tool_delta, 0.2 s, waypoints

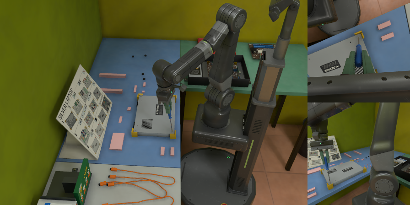R 74 976 1101, 14 99 -4, -36 2 -93, 13. Base. Camera 1151, 0 65 76, 100 0 0

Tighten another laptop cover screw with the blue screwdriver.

R500501500500500447491 B500500500
